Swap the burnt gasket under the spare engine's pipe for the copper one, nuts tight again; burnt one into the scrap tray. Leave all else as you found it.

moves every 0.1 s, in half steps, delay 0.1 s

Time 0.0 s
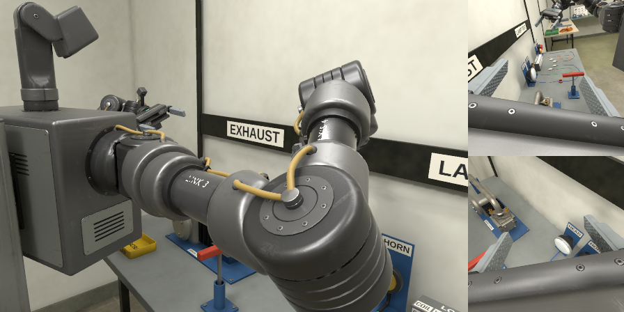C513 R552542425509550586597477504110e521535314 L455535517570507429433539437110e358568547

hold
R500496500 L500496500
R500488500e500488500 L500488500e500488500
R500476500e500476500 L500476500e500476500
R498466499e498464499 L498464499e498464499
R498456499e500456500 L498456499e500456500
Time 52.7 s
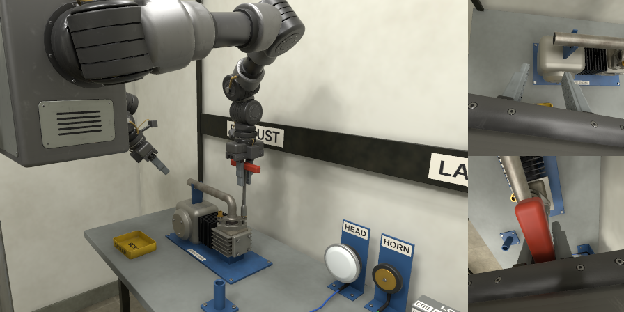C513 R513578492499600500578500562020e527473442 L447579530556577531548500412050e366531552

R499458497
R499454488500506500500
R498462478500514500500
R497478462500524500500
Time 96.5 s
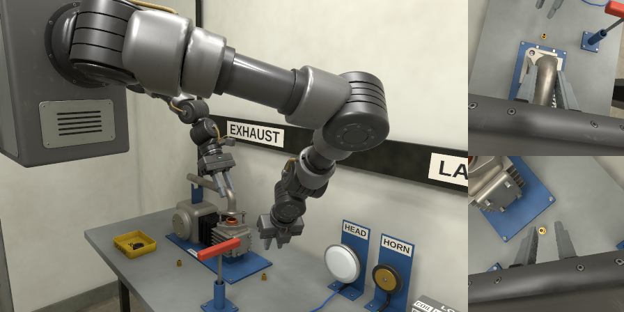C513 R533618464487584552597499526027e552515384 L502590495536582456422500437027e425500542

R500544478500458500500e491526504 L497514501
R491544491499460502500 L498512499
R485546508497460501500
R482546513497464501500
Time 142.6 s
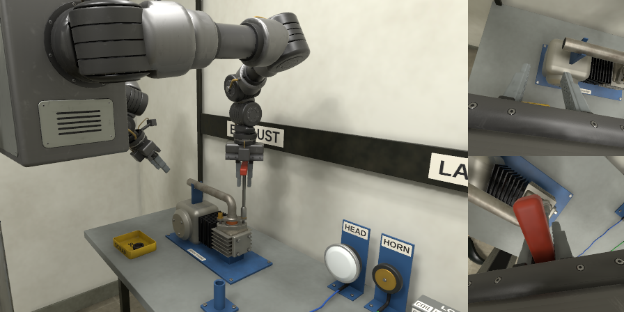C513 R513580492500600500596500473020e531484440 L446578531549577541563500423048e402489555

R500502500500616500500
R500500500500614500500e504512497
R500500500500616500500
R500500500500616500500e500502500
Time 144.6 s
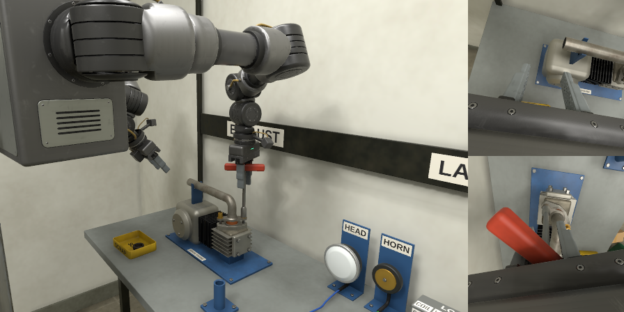C513 R513580492500600500461500408029e531487439 L446578531549577541563500423048e402489555

R498500499500418500500
R498494499500446500500e496478503
R498484499
R498468499
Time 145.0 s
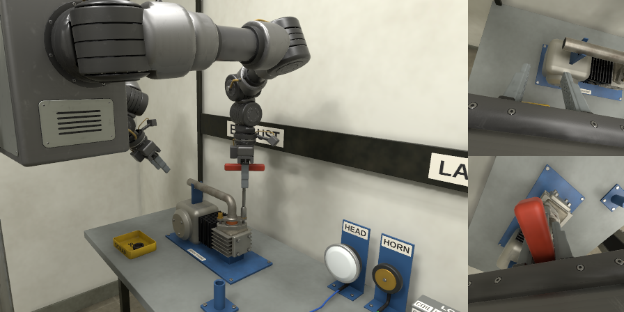C513 R513580492500600500499500400020e531483440 L446578531549577540563500423048e402489555

R497454496500500500500
R497450485500496500500
R496458469500492500500
R495478436500484500500
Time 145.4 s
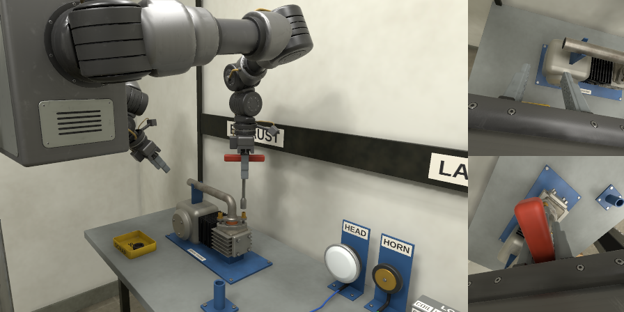C513 R513571489500600500501500400020e532478437 L446578531549577540563500423048e402489555

R488496410500474500500
R481516391499468502500
R473528389499466502500e540510442
R465540389499466502500e529518454
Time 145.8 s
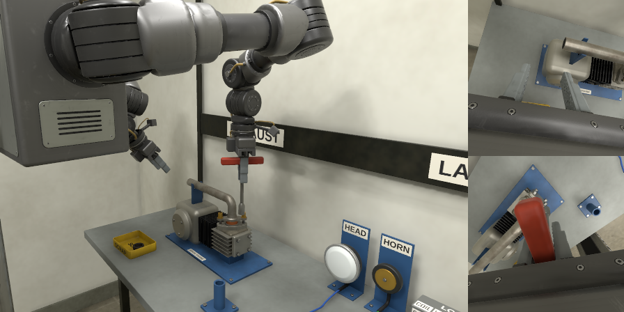C513 R510573471500600500520500402020e541477425 L446578531549577541563500423048e402489555

R460544391500466500500
R456546394499466502500
R460544395497466501500
R462546396497466501500
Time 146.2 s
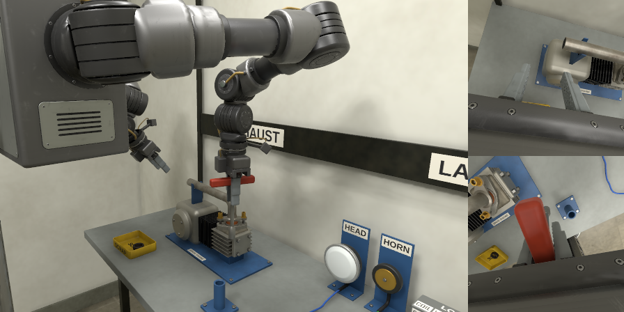C513 R502582450500600500542500409020e545483418 L446578531549577541563500423048e403489555

R465548403500468500500
R472550424500472500500
R481550450500476500500
R491542475498482499500
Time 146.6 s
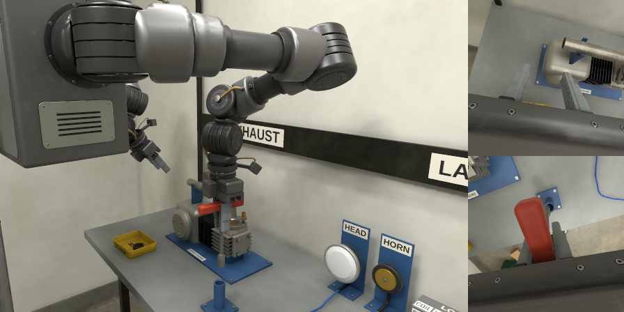C513 R497592435500600500559500419020e547494414 L446578531549577541563500423048e403489555

R496532491500490500500e498526499
R500514500500496500500
R500504500
hold
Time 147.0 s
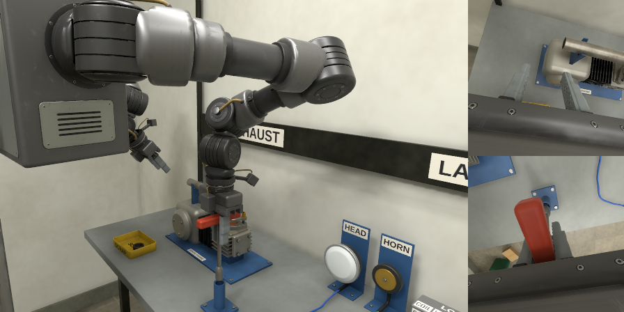C513 R497596434500600500563500422020e547497414 L446578531549577541563500423048e403489555

hold
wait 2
R498498504
hold
hold
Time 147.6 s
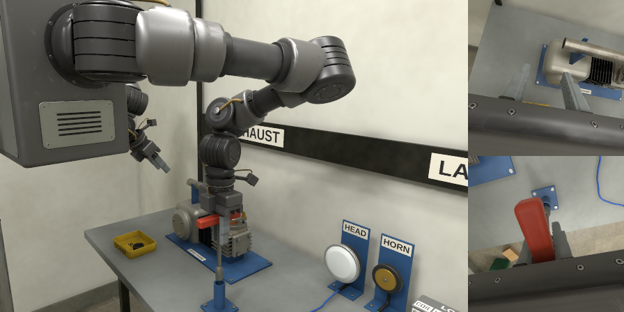C513 R496596434500600500563500422020e547497415 L446578531549577541563500423048e403489555

hold
R501504498
R503510499
R503514499
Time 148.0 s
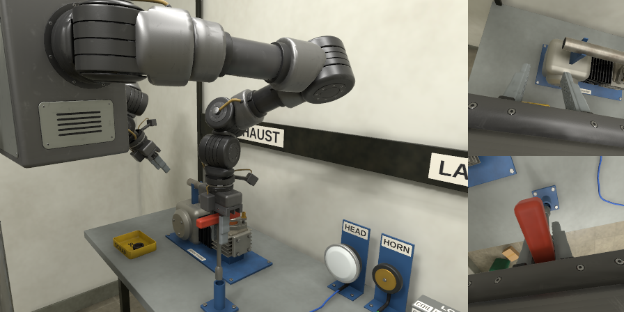C513 R497596434500600500563500422020e547498414 L446578531549577541563500423048e403489555

R502514501
R500514500
R500512500
hold
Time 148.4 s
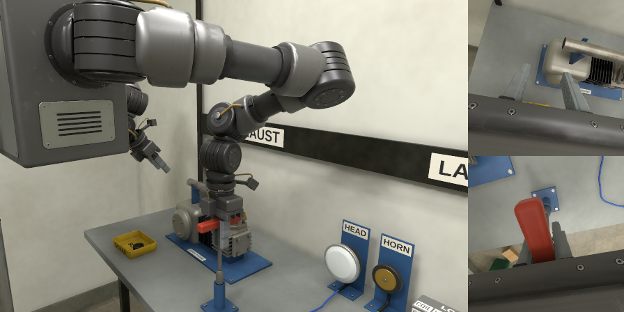C513 R497599434500600500563500422020e547501414 L446578531549577541563500423048e403489555

hold
hold
R500508500
R500522500
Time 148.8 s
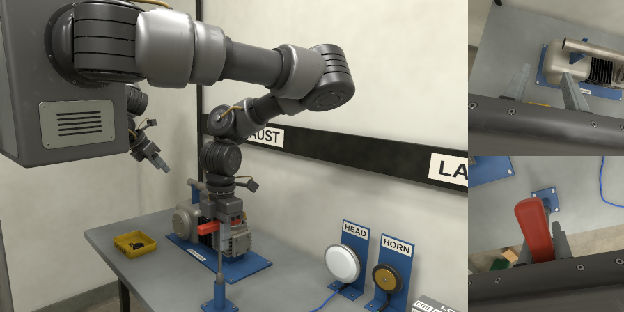C513 R497600434500600500563500422020e547501414 L446578531549577541563500423048e403489555

R500544500
R500558500
R500562500
R501552498
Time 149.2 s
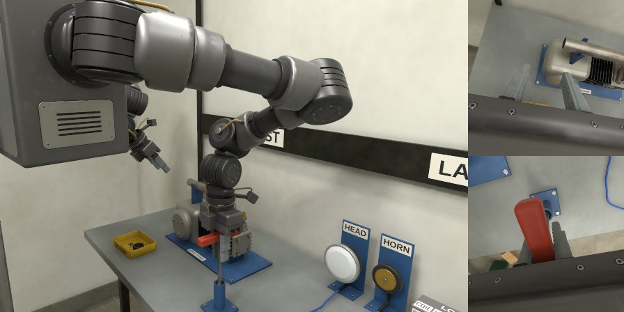C513 R497611434500600500563500422020e546510412 L446578531549577541563500423048e403489555

R500534500
R500520500501500498530
hold
hold
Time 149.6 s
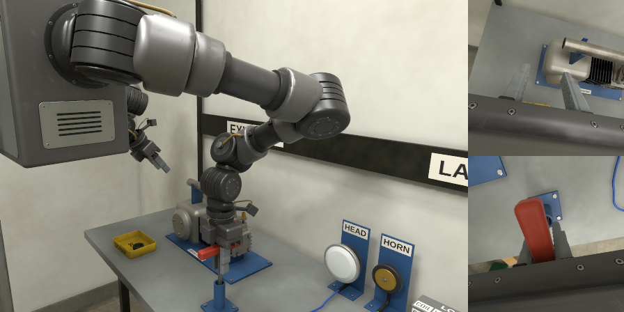C513 R497616434500600500563500422024e545514411 L446578531549577541563500423048e403489555

R500498500
hold
hold
hold
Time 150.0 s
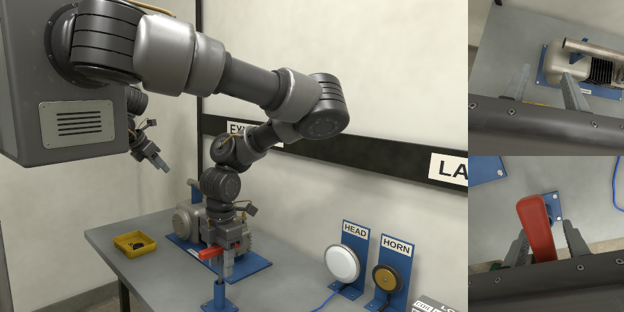C513 R497616434500600500563500422050e545514412 L446578531549577541563500423048e403489555

hold
R500486500
R500468500e505470507
R500438500e508448511
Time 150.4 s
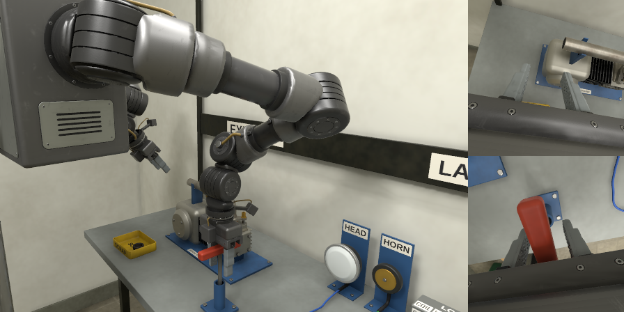C513 R497613434500600500563500422050e545512412 L446578531549577541563500423048e403489555

R498416499e510428515
R501404503501500498500e507418517
R508406506505500494500
R517420516512500486500
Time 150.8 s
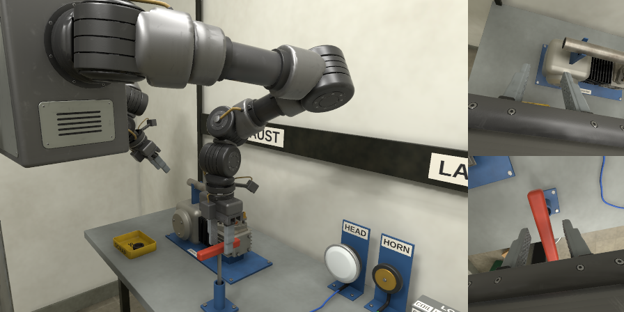C513 R498596435502600502563500422050e547498415 L446578531549577541563500423048e403489555

R526436523516500479500
R534448527519500472500
R537452528522500471500e468444562
R534454529522500471500e452434574
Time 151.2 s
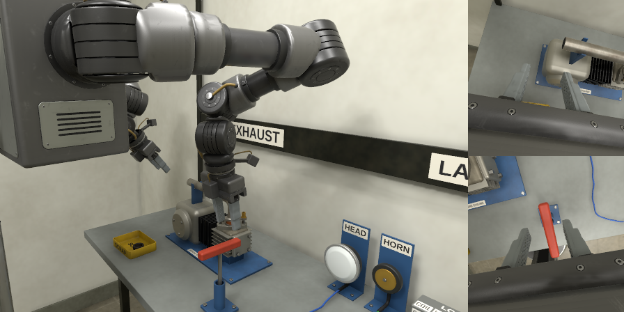C513 R503585439518597515563500422050e543487423 L446578531549577541563500423048e402489555

R533456528521500473500e442426580
R523466521516498479500e430422583
R519474515512500486500e425424574
R512488506506500492500e445450548
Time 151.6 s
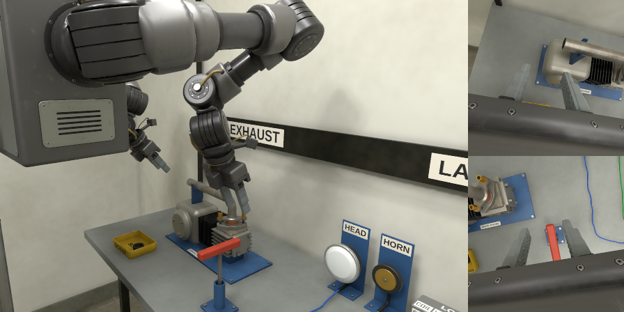C513 R508578444531591526563500423050e531472437 L446578531549577541563500423048e402489555

Re474476520
hold
hold
hold
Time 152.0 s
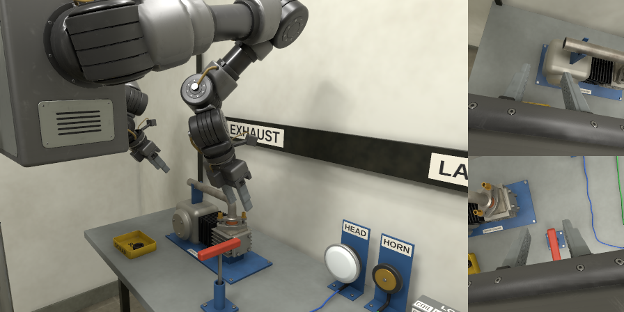C513 R509577444533591527563500423050e528469440 L446578531549577541563500423048e402489555

hold
hold
hold
hold
